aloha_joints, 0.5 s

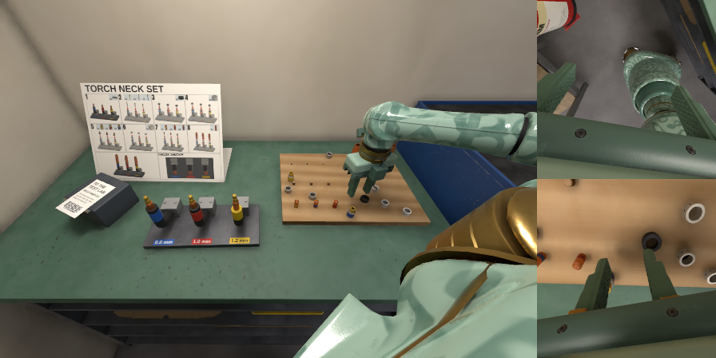R joints 107 104 -110 117 112 -96 68, 313 -512 70, -2 0 -100, -42 -91 1, 38. L joints 144 65 -109 123 158 -121 98, 383 290 299, 0 0 -100, 0 -100 0, 110. Torso joints 274. Base. Head -40 44. Camera 155 -53 513, 55 -46 -69, -64 -77 0
[2.511, 1.131, -1.909, 2.139, 2.752, -2.112, 1.710, 1.00, 1.866, 1.815, -1.917, 2.042, 1.947, -1.675, 1.184, 0.34, 0.274, 0.000, 0.000, 0.000, -0.698, 0.766]

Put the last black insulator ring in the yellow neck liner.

[2.507, 1.131, -1.908, 2.139, 2.748, -2.109, 1.709, 1.00, 1.882, 1.862, -1.983, 1.969, 1.890, -1.597, 1.052, 0.34, 0.275, 0.000, 0.000, 0.000, -0.698, 0.766]
